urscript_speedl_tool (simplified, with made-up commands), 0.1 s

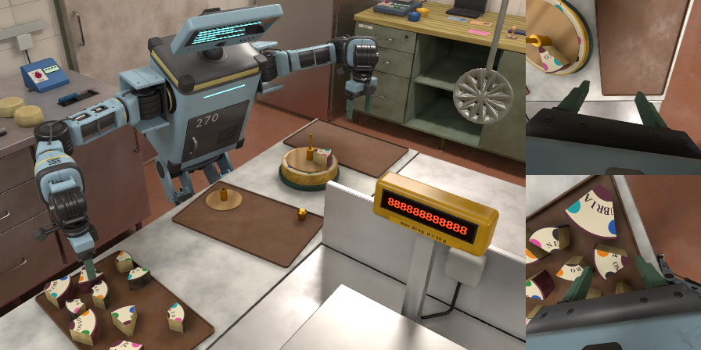R -481 935 1011, 0 100 0, -57 0 83, 76. L 334 791 1645, 0 100 0, 79 0 61, 81. Base. Camera 1003, 0 54 84, 100 1 0

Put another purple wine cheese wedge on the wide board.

right: speedl(in_tool([0.002, -0.013, 0.060, 0.00, 0.00, 0.00]), a=5)
right: rq_move(78)
left: speedl(in_tool([0.000, 0.000, 0.000, 0.00, 0.00, 0.00]), a=5)
left: rq_move(66)
set_base([0.000, 0.000, 0.00])
